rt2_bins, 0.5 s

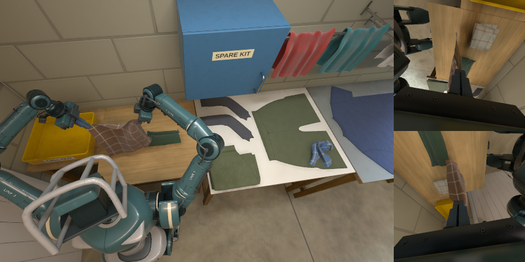R 418 -83 369, -1 46 -89, -100 -5 -2, 2. L 416 166 359, 0 -34 -94, 100 0 0, 2. Base. Camera -53 -295 1080, 48 -6 -87, -9 -100 2

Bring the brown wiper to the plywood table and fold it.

0 128 129 123 130 130 120 255 128 130 131 133 130 126 255 128 128 128
